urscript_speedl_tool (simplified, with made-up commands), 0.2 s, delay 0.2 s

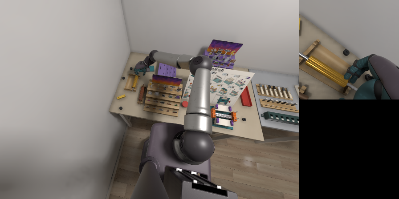R -77 778 609, 0 100 -1, -98 1 20, 37, tips 15 21 124, 23 72 125, 6 73 125, -10 40 66, -22 39 59. Base. Camera 880, 0 90 43, 100 0 0

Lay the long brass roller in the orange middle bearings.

speedl(in_tool([0.000, 0.000, 0.000, 0.00, 0.00, 0.00]), a=5)
rq_move(159)
set_thumb([0.000, 0.000, 0.000])
set_index([0.000, 0.000, 0.000])
set_middle([0.000, 0.000, 0.000])
set_ring([0.000, 0.000, 0.000])
set_little([0.000, 0.000, 0.000])
set_base([0.000, 0.000, 0.00])
